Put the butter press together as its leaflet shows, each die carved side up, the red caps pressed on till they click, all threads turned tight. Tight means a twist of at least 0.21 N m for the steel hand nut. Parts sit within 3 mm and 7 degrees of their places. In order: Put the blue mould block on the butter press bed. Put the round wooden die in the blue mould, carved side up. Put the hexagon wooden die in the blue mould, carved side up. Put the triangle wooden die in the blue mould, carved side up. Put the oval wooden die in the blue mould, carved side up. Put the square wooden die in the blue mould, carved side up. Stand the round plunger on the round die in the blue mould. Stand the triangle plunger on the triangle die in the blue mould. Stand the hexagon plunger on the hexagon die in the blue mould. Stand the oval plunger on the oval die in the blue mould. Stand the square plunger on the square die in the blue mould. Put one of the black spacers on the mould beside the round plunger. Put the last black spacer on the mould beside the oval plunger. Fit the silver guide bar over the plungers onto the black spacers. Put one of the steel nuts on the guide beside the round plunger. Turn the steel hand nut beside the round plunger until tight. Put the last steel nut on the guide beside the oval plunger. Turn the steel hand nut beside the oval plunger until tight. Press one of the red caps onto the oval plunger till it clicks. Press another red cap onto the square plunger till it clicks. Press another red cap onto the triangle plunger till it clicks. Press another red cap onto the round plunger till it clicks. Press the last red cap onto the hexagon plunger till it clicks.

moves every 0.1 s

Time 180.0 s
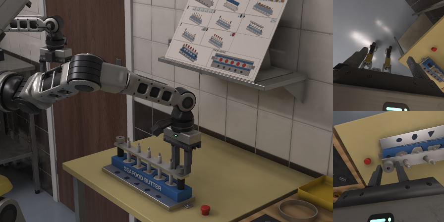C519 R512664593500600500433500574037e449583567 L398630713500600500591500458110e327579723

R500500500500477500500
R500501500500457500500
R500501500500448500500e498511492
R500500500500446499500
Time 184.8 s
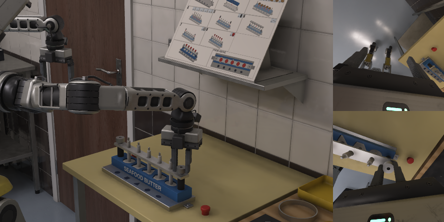C519 R511664593500600500595500470027e449596560 L398630713500600500591500458110e327579723

R500500501501555500500
R501500501501555500500
R501500501501555500500e500496501
R501500501501556500500
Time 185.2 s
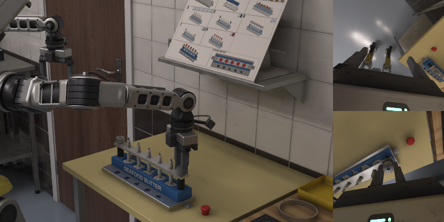C519 R511664593500600500533500406027e449594561 L398630713500600500591500458110e327579723

R501500501501555500500
R501500500501555500500e500495502
R501500500501555499500
R501500500501555499500
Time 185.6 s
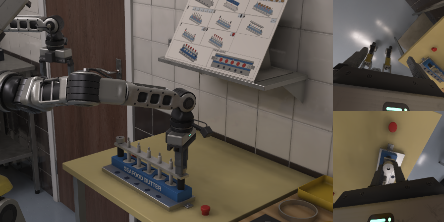C519 R511664593500600500462500408027e449592562 L398631713500600500591500458110e327579723

R501500500501555499500e499493502
R501500500501555499500
R501500500501555499500
R501500500500555499500e500493503
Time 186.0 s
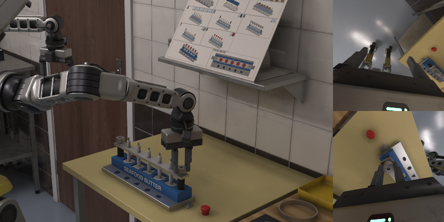C519 R511664593500600500406500465027e449588564 L398630713500600500591500458110e327579723

R501500500500556499500
R501500500500556499500
R501500500500555499500e500491505
R501500500500551499500
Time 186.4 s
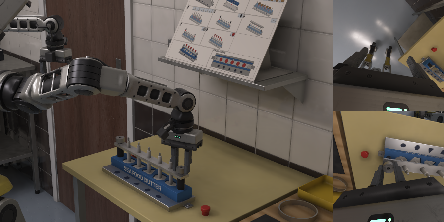C519 R511664593500600500417500555027e449585566 L398630713500600500591500458110e327578723

R501500500500532499500
hold
hold
hold
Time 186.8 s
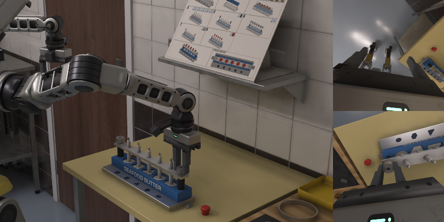C519 R511664593500600500435500576027e449583567 L398630713500600500591500458110e327579723

R501499500500500500510
hold
R500500500
hold
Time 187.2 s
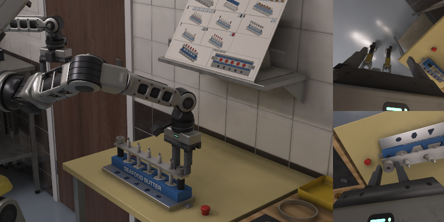C519 R512664593500600500435500576037e450583567 L398630713500600500591500458110e327579723

R499500500500488499500
R500500500500466499500
R500500500499451500500e498510493
R500501500499446500500
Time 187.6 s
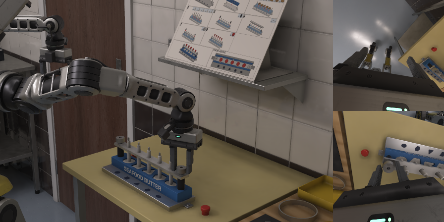C519 R512664593501600500405501533037e449585565 L398631713500600500591500458110e327579723

R500500500500445500500
R500500500500445500500
R500500499499445500500e500510495
R500500500500446500500
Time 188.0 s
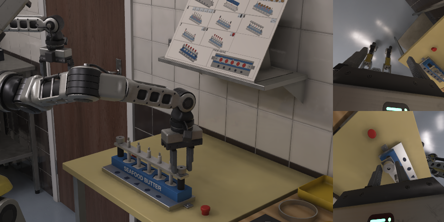C519 R512664593500600500408500462037e449589563 L398630713500600500591500458110e327579723

R500500500500446500500
R500501500500445500500
R500500500500445500500e500508497
R500500500500445500500
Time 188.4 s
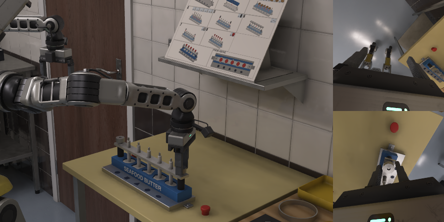C519 R512664593500600501475501403037e449592562 L398631713500600500591500458110e327579723

R500500500500445499500
R500500500500446499500e499507497
R499500500500446500500
R500500500499445500500
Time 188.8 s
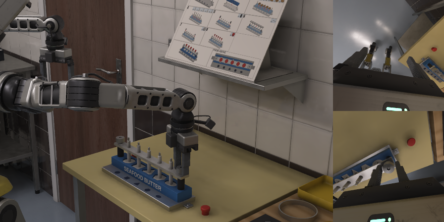C519 R512664593500600501545501410037e449595561 L398631713500600500591500458110e327579723

R500500500499445500500
R500500501500445500500e500506498
R500500500500445500500
R500500500500446500500
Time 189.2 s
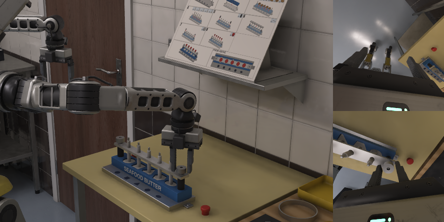C519 R512664593500600500596500472037e449597560 L398630713500600500591500458110e327579723

R500500500500446500500e500507498
R500500500500445500500
R500500500500445500500
R500501499500445500500
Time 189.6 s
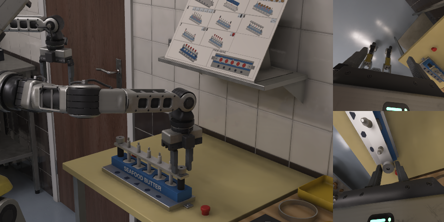C519 R512664593500600500580500560037e449599560 L398630713500600500591500458110e327579723

R500500500500446500500e500505499
R500500500500446500500
R500500500500445500500
R500500500499445500500e500504499
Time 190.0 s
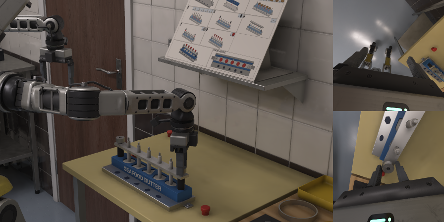C519 R512664593500600500511500599037e448601559 L398630713500600500591500458110e327579723

R500500500499458500500
R500500500500479500500
hold
hold
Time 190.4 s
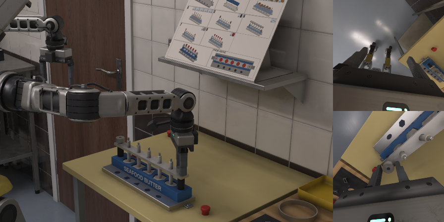C519 R512664593500600500482500598037e448602559 L398630713500600500591500458110e327579723

R500500500500501500463
hold
hold
hold
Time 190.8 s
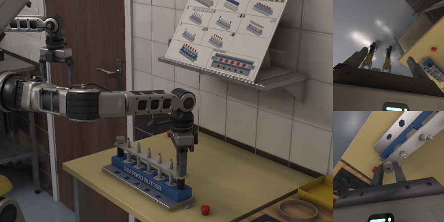C519 R512664593500600500482500598029e448601559 L398630713500600500591500458110e327579723

R500500500500512500500
R500500500500534500500
R500500500500550500500e501499501
R500500500500555500500
